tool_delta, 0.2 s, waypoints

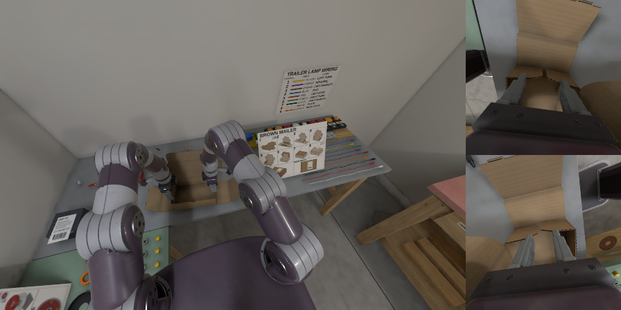R -101 764 447, 1 100 -5, 12 -5 -99, 38. L -315 769 420, 0 100 2, -14 -2 99, 66. Base. Camera 848, 0 75 66, 100 0 0

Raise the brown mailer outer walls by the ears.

R518499487501499524496 L500499510501500500502 B500500500
